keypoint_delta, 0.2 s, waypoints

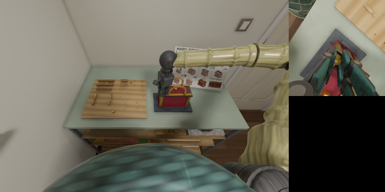R 114 557 483, 0 100 -1, -38 1 93, 13. Base. Head -10 51. Camera 725, 0 78 63, 100 0 0

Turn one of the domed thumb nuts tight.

R500500500502500495498500505 B500500500 E502500
